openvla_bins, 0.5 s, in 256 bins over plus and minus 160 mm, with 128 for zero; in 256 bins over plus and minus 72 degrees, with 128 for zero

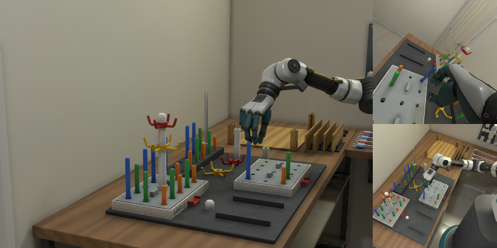R 208 45 1626, -10 99 6, -61 -1 -79, 26, tips 14 26 125, 24 67 126, 6 67 125, -10 40 66, -22 39 60. Base. Camera 541, 0 -98 -22

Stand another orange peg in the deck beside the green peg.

41 123 159 133 161 131 70 128 128 128 128 128 128 128 128 128 128 128 128 128 128 128 128 128 128
